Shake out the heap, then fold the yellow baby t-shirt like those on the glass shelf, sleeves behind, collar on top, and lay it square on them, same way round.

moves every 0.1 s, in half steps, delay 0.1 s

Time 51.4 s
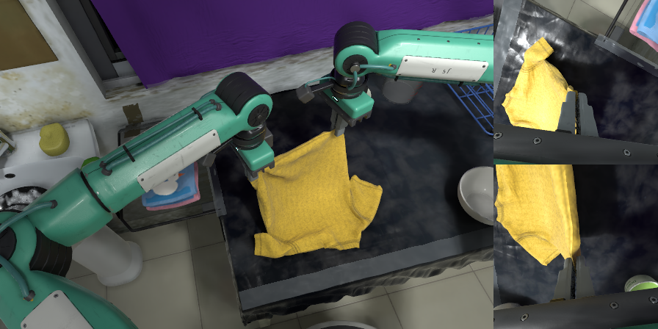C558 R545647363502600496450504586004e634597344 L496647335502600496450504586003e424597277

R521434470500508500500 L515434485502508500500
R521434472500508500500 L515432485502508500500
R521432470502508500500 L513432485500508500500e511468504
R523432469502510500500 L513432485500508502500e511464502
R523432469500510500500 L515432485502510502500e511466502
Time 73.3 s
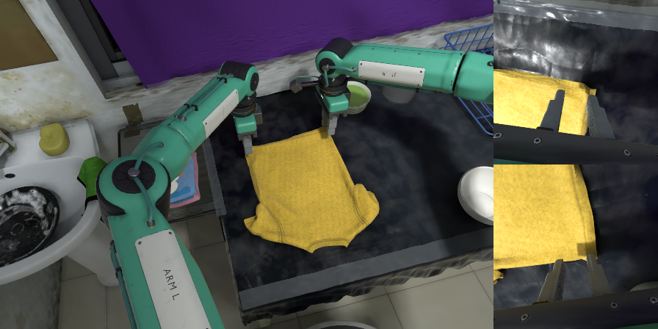C558 R548681391505599484482517597030e618604345 L492681376504598483483517597030e454606301

R511488482502518500500e518486499 L496488480506516499500e479490488
R512496479500520502500 L497496476506518497500
R514498475500522502500 L499498472507522497500
R519498470498526502500 L498498466507524497500
R520496466498528502500 L497498462507528497500
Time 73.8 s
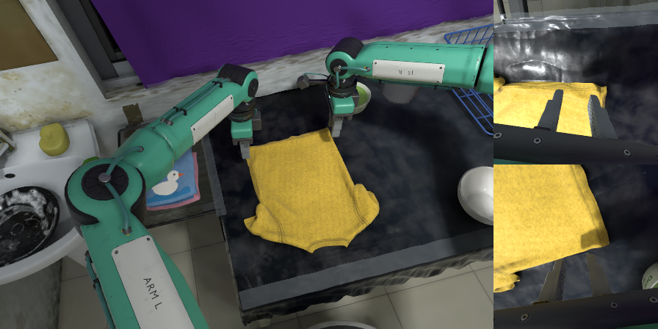C558 R551678386501599485500515599030e626600345 L491678371504599489500511599034e446601297

R523498463498530502500 L496498458507530497500
R523498459496532503500 L495498454509532494500
R524498457496536503500 L495498452509532494500e461496469
R526498454496536503500 L497498450509534494500e463496468
R526498454496538503500 L497498450509536496500e465498468
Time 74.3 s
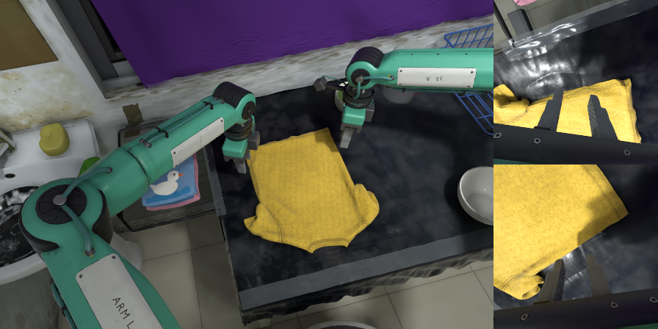C558 R558678376493598484531518593030e642597343 L490678358506600496531502595034e433599286

R527500452494538503500 L496500448509536496500e465502466
R527500450495538505500 L496500446509536494500
R527498452495538505500 L496498446509536494500
R527498452494538503500e546492483 L496498446507536495500
R526498452494538503500e545488481 L496498448507536495500
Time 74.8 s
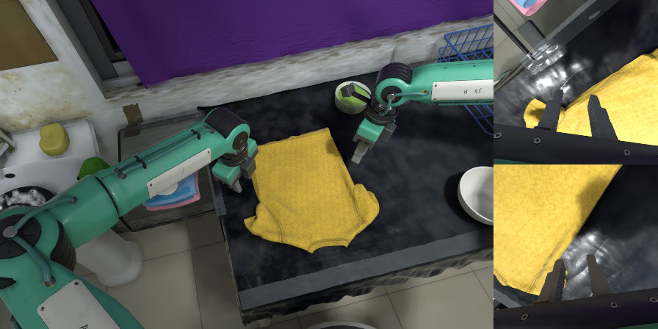C558 R564679364485597483558523578030e654596339 L489678346509600503558493581034e424600277

R524498453496536503500 L497500450509534494500
R524498455496534503500 L497500450507532497500
R524500457494532503500 L497498454507530497500
R523500461496532503500 L498498456507528497500
R520498464496528503500 L498500460505526495500
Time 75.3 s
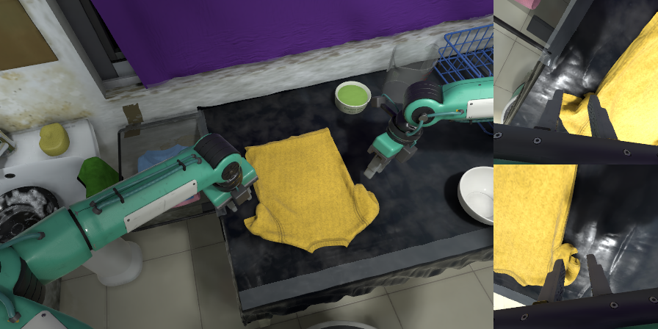C558 R571679352476596486579527554030e667594334 L488678333514599507579485559034e416601266

R518498466496524503500 L497500464505524495500e485500472
R517500472496520503500 L498498468506520497500
R514500477498518502500 L499498474504516499500
R509498482498512500500 L501498482502512500500
hold
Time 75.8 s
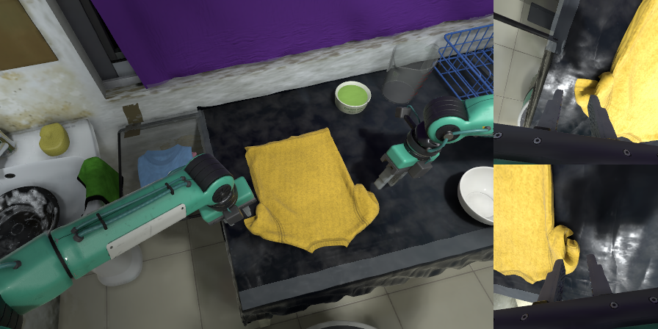C558 R575679345471595489589531535030e675594329 L488678324518598508589480540034e412602258

R502498498500500500500 L499498496
hold
hold
R497508496 L504508499
R493518495 L506520501
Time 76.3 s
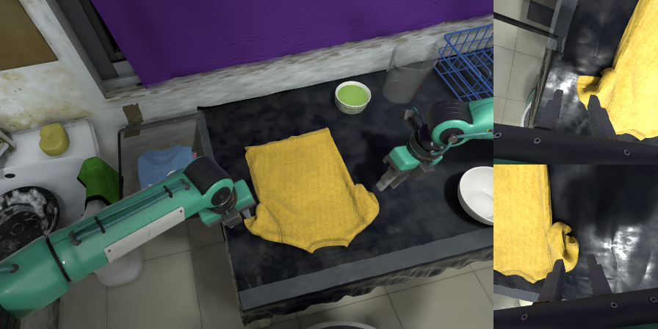C558 R576679344471595489589531533030e676594329 L488678323519598508590480538034e411602257

R491528496 L509530502
R489532496e478510514 L511534504
R487534494 L513536504
R489532494 L513534502
R491528496 L509528502
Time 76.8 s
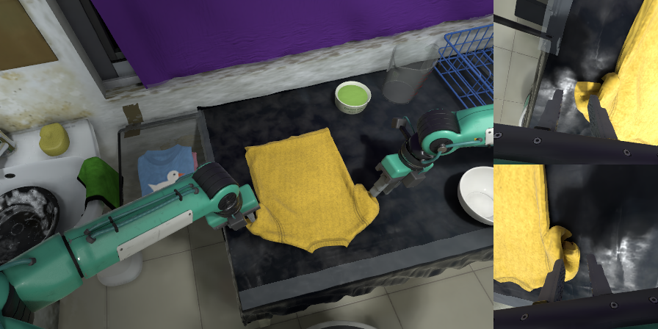C558 R573687343471595489589531533030e671597332 L490687324519598508590480538034e413607262

R493522495 L508524500
R495512497
L502502498
hold
hold
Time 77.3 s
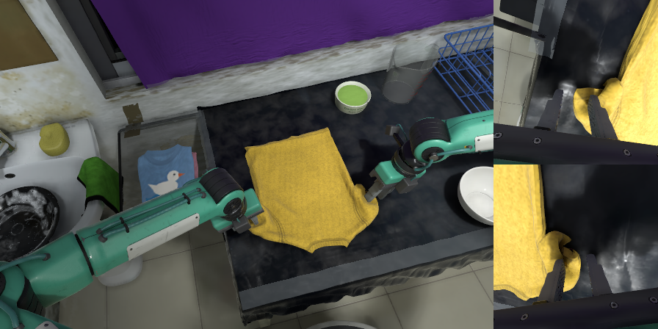C558 R572691343471595489589531533030e669599333 L492691325519598508590480538034e414608263

R500500498500500500493 L500500500500500500491
hold
R500502498
hold
R500500498500500500492 L502498498500500500492
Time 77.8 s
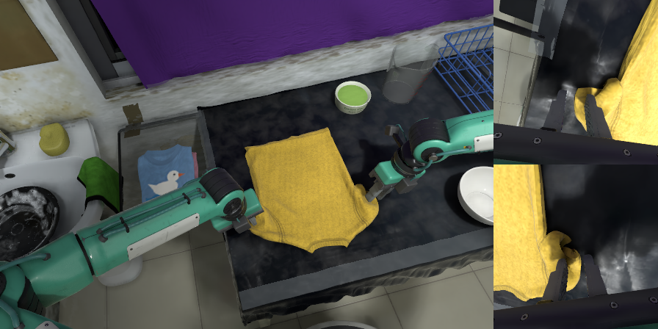C558 R571691343471595489589531533023e669599333 L492692325519598508590480538025e414608263

L500500498
R502500498500500500494 L500502498500500500492
R502500498
L502500498
R500500498500500500495 L502500500500500500495
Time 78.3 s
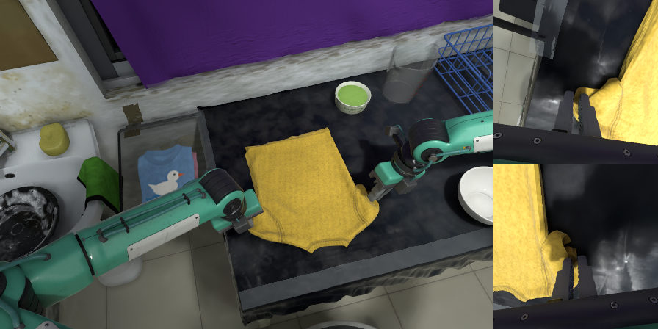C558 R572692342471595489589531533008e669599333 L492692325519598508590480538008e414609263

hold
L500500498
hold
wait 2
R504498499500508502500 L500496498502496500500
R506492499500516502500 L497490496502490498500
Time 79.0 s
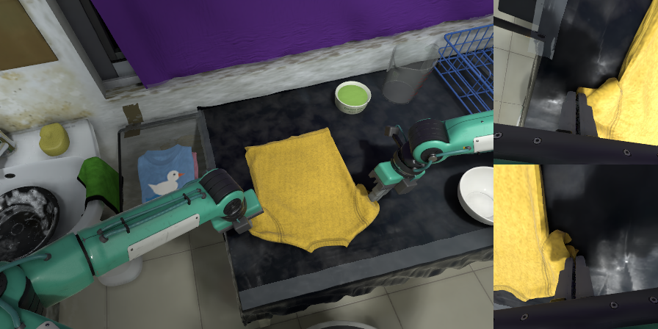C558 R571692342471595489589531533002e669599333 L492692325519598508590479538002e414609263

R510488498500522500500 L495486495502484498500e494490491
R510484498500526500500 L493482495502480498500
R512482498500528500500 L493482495504478497500
R512482500500530502500e514486489 L493480495503478495500
R512482500500532502500 L493482493503476495500
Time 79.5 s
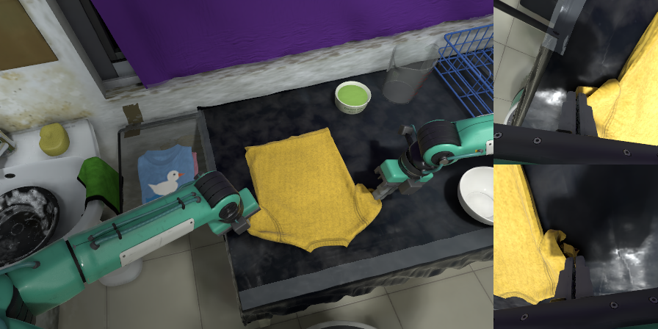C558 R574689342469595496594532511002e674596330 L490689324520597513582476552002e412607258

R512484498500534500500 L493484493502476498500
R512488498500534500500 L493488493502476498500
R510492498500532500500 L495492493504478497500
R509496496500530500500 L497498493504478497500
R509500494500530500500 L497500493504476497500
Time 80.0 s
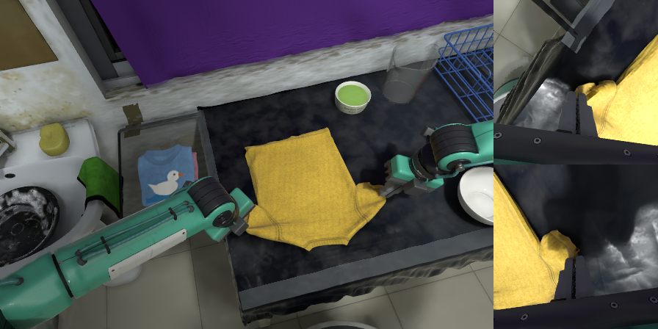C558 R577686342468595506593533483002e678595327 L488686323519596520568472568002e409607253

R509504494500530502500 L499504492504476497500
R509506494502532502500e500504500 L499506492504476497500
R509508494502534500500 L499508492504474497500
R507508493500532500500 L497508493504474497500
R507510493500530500500 L497508493504476499500
